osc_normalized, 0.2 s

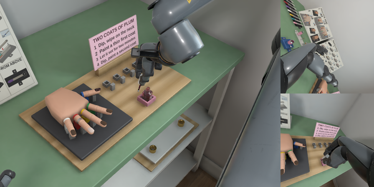R 410 -310 140, 15 8 -99, 62 -79 3, 8, tips 17 34 124, 24 58 125, 6 59 125, -14 43 56. L 441 168 267, 48 -86 15, -86 -43 28, 96, tips 17 13 122, 29 -106 123, 6 -107 125, -18 -107 121. Base. Camera 133 280 702, 31 -65 -69, -87 -49 8

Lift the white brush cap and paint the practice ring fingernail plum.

[-0.021, 0.149, -0.017, 0.079, -0.157, -0.110, 1.00, 0.000, 0.000, 0.000, 0.000, 0.000, 0.000, 0.000, 0.000, 0.000, 0.000, 0.000, 0.000, 0.000, 0.000, 0.000, 0.000, 0.000, 0.000, -1.00, 0.000, 0.000, 0.000, 0.000, 0.000, 0.000, 0.000, 0.000, 0.000, 0.000, 0.000, 0.000, 0.000, 0.000, 0.000]
